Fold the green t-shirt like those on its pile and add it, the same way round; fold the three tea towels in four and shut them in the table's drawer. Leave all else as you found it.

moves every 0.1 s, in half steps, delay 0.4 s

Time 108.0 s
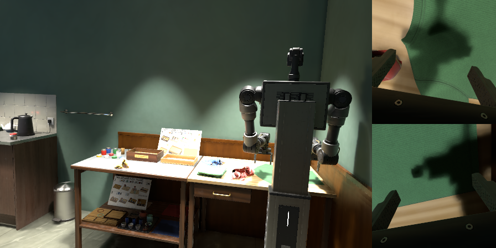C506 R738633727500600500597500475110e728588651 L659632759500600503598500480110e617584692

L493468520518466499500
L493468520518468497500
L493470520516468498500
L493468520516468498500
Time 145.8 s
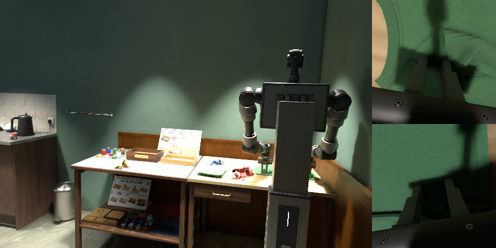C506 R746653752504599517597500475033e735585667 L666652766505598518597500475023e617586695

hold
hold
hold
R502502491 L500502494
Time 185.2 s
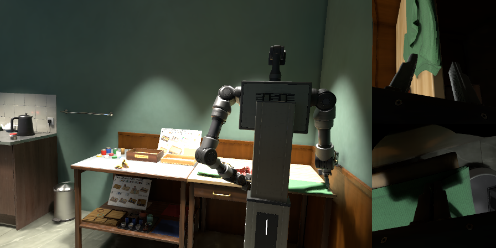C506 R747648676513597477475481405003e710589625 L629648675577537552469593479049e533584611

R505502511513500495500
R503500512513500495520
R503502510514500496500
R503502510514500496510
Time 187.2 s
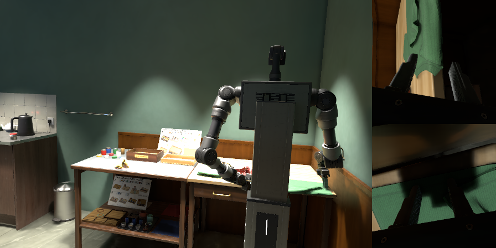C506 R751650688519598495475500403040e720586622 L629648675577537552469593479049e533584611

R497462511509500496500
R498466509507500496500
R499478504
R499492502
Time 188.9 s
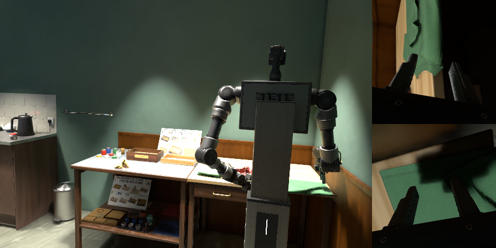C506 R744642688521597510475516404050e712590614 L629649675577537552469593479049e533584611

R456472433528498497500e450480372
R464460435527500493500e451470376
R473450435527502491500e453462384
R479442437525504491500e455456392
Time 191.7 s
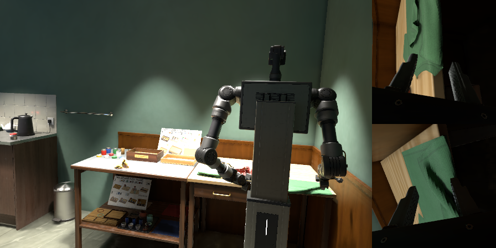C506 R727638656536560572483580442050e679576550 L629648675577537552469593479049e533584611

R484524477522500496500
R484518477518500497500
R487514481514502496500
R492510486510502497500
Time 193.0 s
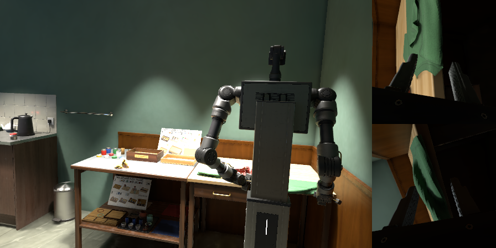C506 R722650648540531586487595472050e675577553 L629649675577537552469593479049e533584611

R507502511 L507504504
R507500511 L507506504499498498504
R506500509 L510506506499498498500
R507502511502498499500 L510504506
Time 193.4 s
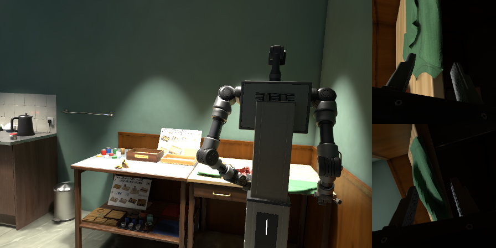C506 R723651650540531586487595471050e676578554 L631649676576537553470593479054e535585612

R507502511 L509504504
R506502509500500500500 L509504504500498500500
R506502509 L509506504
R506502509 L507506504502498499500
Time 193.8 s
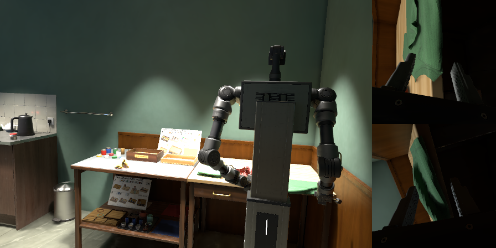C506 R724651652540531586487595472050e677579555 L633651677576536554471593479058e537586612

R509502510 L507504504502498499505
R509502510 L510504506
R507502511 L510504506
R506502509 L509506504499498498500
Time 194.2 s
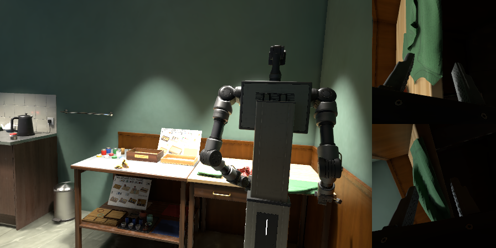C506 R726652654539531587487595472050e678580557 L635652678575536555471593479058e540587613

R506502509 L509506504
R506502509 L509504504
R507502511 L507504504
R507502511 L507506504502498499500
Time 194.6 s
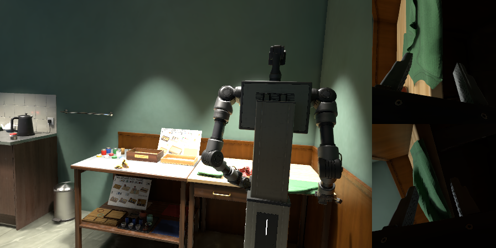C506 R727652656539531587487595472050e679581559 L636652679575535556472594479063e542588614

R506500509 L510504506
R504500509 L510500508
R504500509 L510500508
R504502509 L510500508
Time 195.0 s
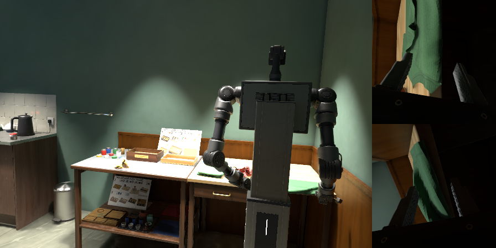C506 R729653658539531587487595472050e680582560 L638653680575535557473594479063e544588614

R504500509 L510500506
R505500511 L508500506
R504500509 L508500506
R504500509 L510500508
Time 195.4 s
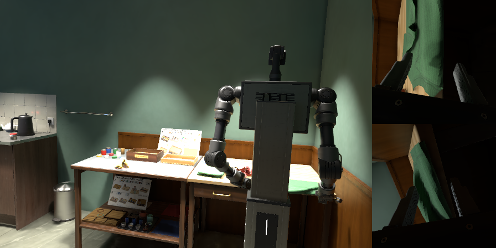C506 R730653660539531587487595472050e681583562 L640654681575534558473594479063e547589615

R504500509 L510500508
R504500509 L510500508
R504500509 L510500508
R505500511 L510500508
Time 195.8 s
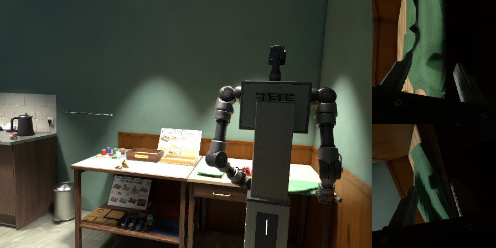C506 R731653662539531587487595472050e682584563 L642654682574534558473594479063e548590616

R505502511 L508500506
R504502509 L508500506
R504500507 L508500506
L505500505
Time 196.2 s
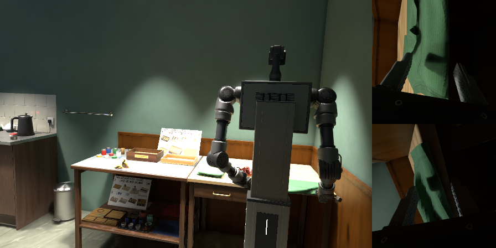C506 R732653664539531587487595472050e683585564 L644654684575534558473594479063e550590618

R501500502
hold
hold
R500500500500500500497 L500500500500500500495
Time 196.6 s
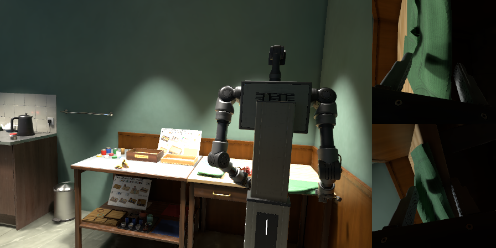C506 R733653666539531587487595472050e683585566 L646654685575534558473594479063e552591619

R500498500 L499498498
R500496500500500500494 L498494499500500500491
R499494498 L495492497
R499494498500500500496 L495490497498500501496
R498494499 L495490495
R498494499500500500495 L497490497500500500493
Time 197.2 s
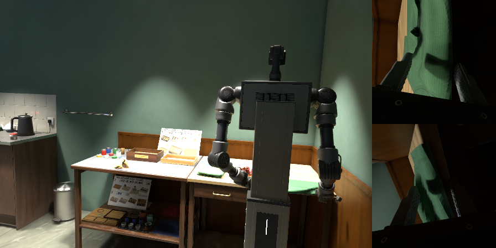C506 R733653666539531587487595472047e683585566 L646654685575534558473594479063e552591619

R499494498 L497492497
R499494498500500500495 L498492499500500500493
R500494500 L498492499
R500494500500500500497 L498492499500500500496
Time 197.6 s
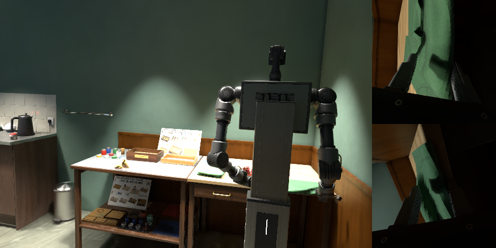C506 R733652666539531587487595472040e683585565 L645652685574534557473594479050e550590618

R501494502 L501494502
R501496504500500500497 L505496505500500500496
R502498506 L508496508
R503498505 L508498508
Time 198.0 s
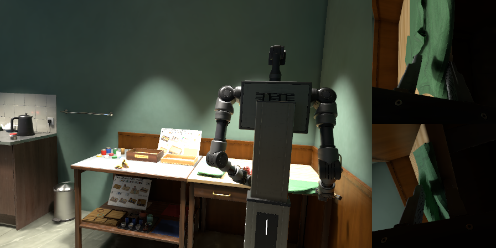C506 R732651665539531587487595472030e683585564 L645650684574535557473594479036e549590617

R503498503
hold
R500500500 L500500500
hold
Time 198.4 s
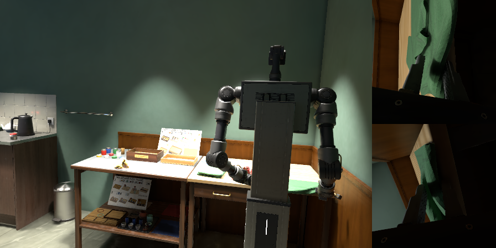C506 R733650666539531587487595472024e683585564 L645649685574535557473594479028e549590617

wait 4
L499500496
L497498490
L497498488
R499498498 L497498488502500499500
L495500489
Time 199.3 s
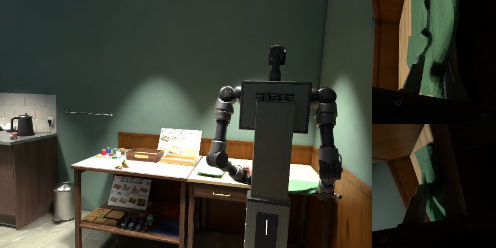C506 R733650666539531587487595472024e683585565 L646649685574535557473594479028e549590617

R500500500500500500495 L495500487500500500494
L496502493
R498502501500500500491 L499504496500500500488
R498504499 L498504499
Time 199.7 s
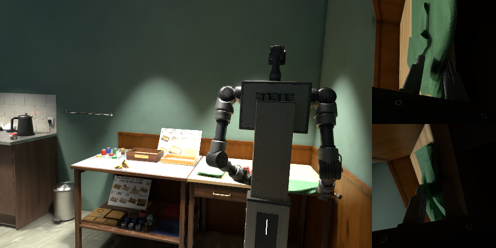C506 R733650666539531587487595472024e683585564 L645649683575534557473594479028e549590616

R499506498500500500496 L498504499500500500495
L498506499
R500504500500500500497 L499506498500500500496
R498504501 L499506498
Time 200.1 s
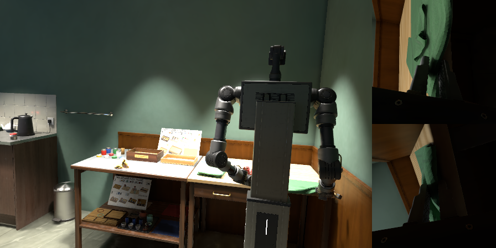C506 R733650666539531587487595472014e683585564 L645649682575534557473594479016e548589615

R498504499500500500495 L498506499500500500495
R499504498 L498504499
R499504498 L498504499
hold
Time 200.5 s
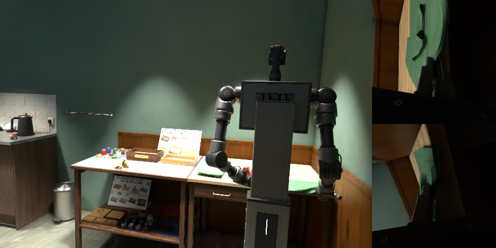C506 R733651666539531587487595472006e683585565 L644651681575534557473594479006e548589615

hold
L500500500
hold
hold
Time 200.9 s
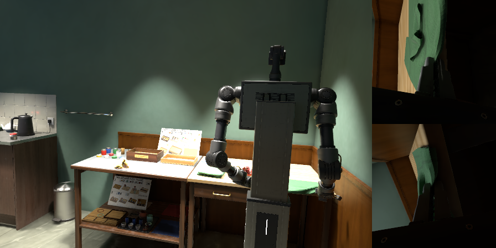C506 R732652666539531587487595472004e683585565 L644651681575534557473594479004e548589615

R500490500496500501500 L501488502496500501500
R501478502488500503500 L501474504488500503500
R501464504483500505500 L499462504483500505500
R502456506479500506500 L500452506479502506500
R502454508477500506500 L501448510477502506500
R503452510477500506500 L504448514477500506500
R503454512477500506500 L505448517477500506500
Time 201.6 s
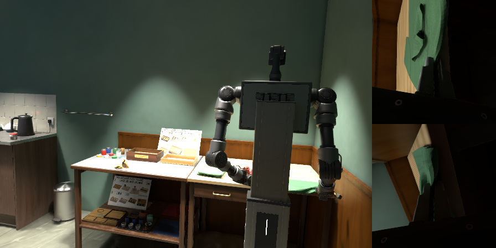C506 R733650666539535585486594468004e682584563 L644649681574537556472593476004e547589614

R503456512477500506500 L505448519477500506500
R504456515479500506500 L506450521476500504500
R505458517477500506500 L507452525476500504500
R505460519477500506500 L508456529477500506500
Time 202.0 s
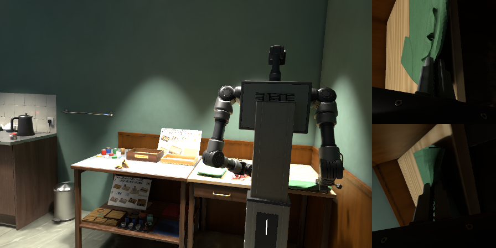C506 R733640667537549579482587454004e682582560 L644639683573548549468587462004e544588614

R506462521477500506500 L508458531477500506500
R505470517481500505500 L507468525483502505500
R504478514486500504500 L505476517486502504500
L502488508
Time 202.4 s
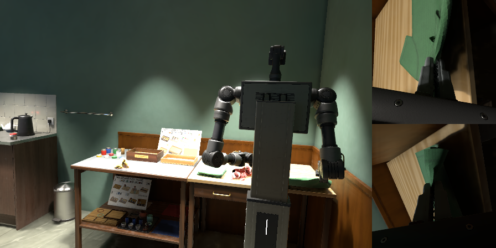C506 R734631670535563570479578441004e685583561 L645629688570559540465578448004e544590620

R500496500498500501500
hold
hold
hold
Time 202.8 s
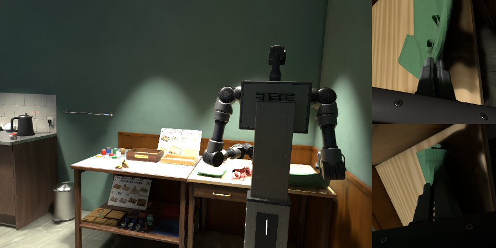C506 R735625674532573561476568431004e689586567 L647622693568566532462569438004e545591633

B502500500
B512500500
R500500500498500501500 B527500501
B542500506
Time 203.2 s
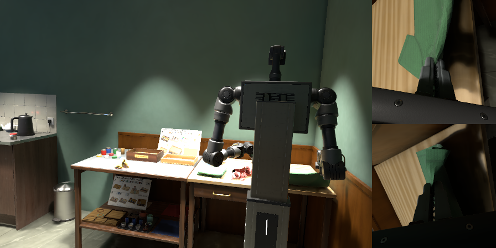C506 R735624674532573560476568430004e690586568 L647621693568566531462568438004e545592634

R504506514 B551501510
B554501509
B549502508
L497498497 B537502506
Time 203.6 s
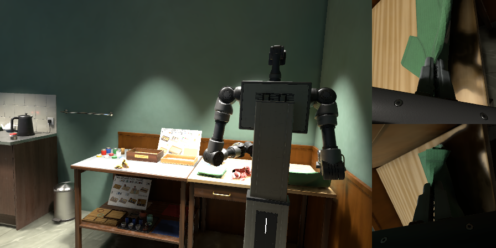C506 R737624675533573560475568431004e691586572 L649620696569566530461569439004e547592641

B522502504
hold
hold
hold
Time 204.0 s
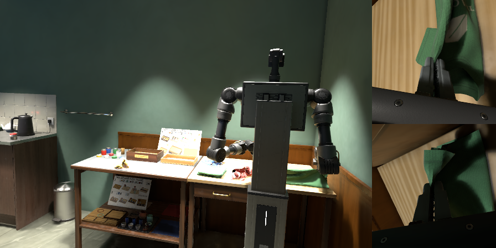C506 R743625700533574559475567430004e697586593 L655622720568567530461568438004e553592660

hold
hold
hold
hold
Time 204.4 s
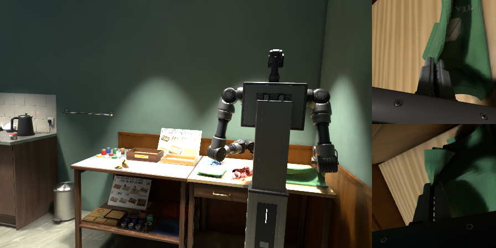C506 R743624705532574560476567430004e699586599 L655621724568566531462568438004e554592665

hold
hold
hold
B500500500
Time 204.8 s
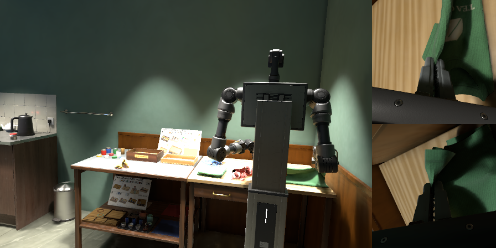C506 R743625705532574559476567430004e699586599 L655621724568566531462568438004e554592665

hold
hold
hold
hold
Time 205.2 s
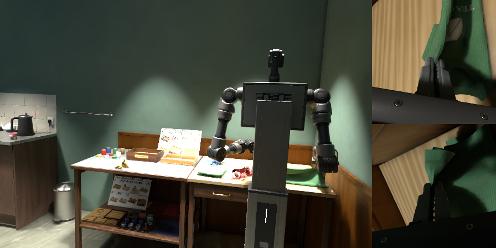C506 R743624704532574559476567430004e699586599 L655621724568566531462568438004e554592665

hold
Le478496533
Le456490567
Le450484585
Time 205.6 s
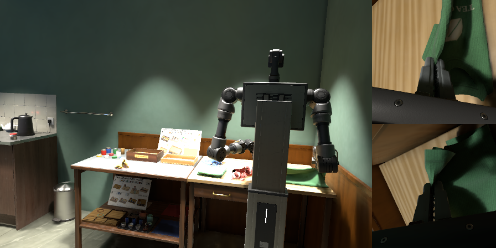C506 R743624704532574559476567430004e699586599 L655621724568566531462568438004e554592665

L500500500e457480588
Le465478588
Le469474589
Le478472589
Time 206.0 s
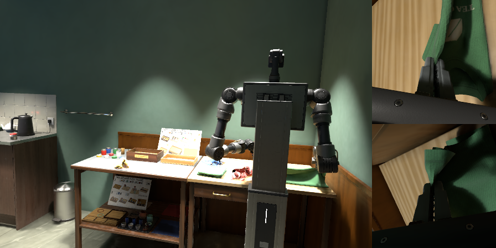C506 R744624704532574559476567430004e699586599 L656621724568566531462568438004e550591671

Le483468585
Le491466585
Le497464582
Le502464580
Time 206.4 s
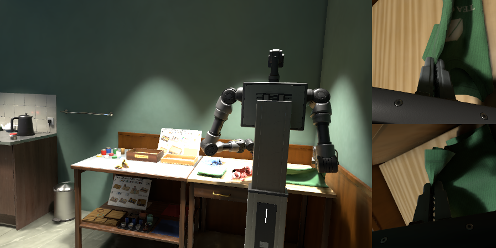C506 R743624704532574559476567430004e699586599 L656621724568566531462569438004e543586689

Le508462578
Le513462575
Le519460574
Le525458572
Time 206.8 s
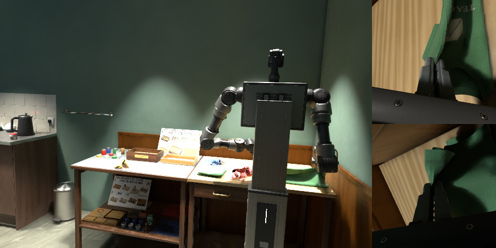C506 R743624704532574559476567430004e699586599 L656621724568566531462569438004e541580706

Le531456570
Le536454565
Le541454562
R501498502498500501500 L500498500496498501500e538460550
